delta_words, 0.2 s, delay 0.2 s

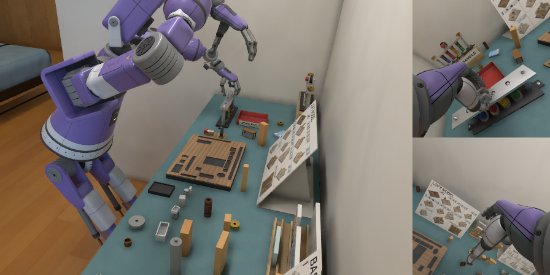R 90 248 997, 0 100 0, 96 0 -27, 96, tips 15 -12 123, 21 106 124, 4 106 125, -13 107 122. L 154 621 1646, 8 100 2, -95 7 29, 36, tips 15 -21 125, 24 -72 125, 6 -73 126, -10 -40 66. Base. Camera 1552, 3 47 88, 100 -6 0

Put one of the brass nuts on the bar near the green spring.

R right 0 L up 26 near 14 tipaway 0 open 2t500502500i500497501m500498500r500500500 B500500500
